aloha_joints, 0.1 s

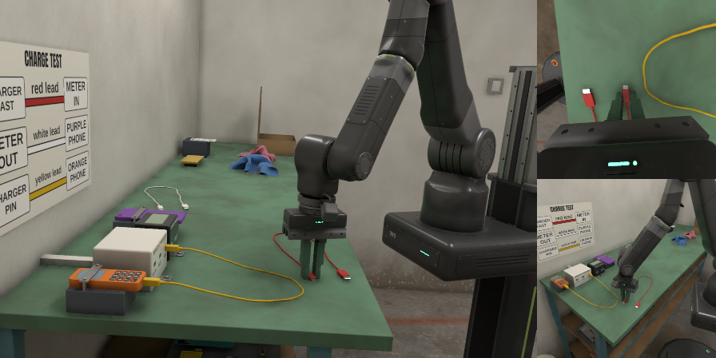R joints -25 46 100 0 33 -61, 482 123 13, 0 0 -100, 100 -8 0, 12. Torso joints 491. Base. Camera 849 893 368, -32 -92 -21, -95 32 6
[-0.432, 0.806, 1.749, 0.003, 0.584, -1.062, 0.11, 0.491, 0.000, 0.000, 0.000]

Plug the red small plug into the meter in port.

[-0.429, 0.755, 1.742, 0.002, 0.643, -0.959, 0.00, 0.491, 0.000, 0.000, 0.000]
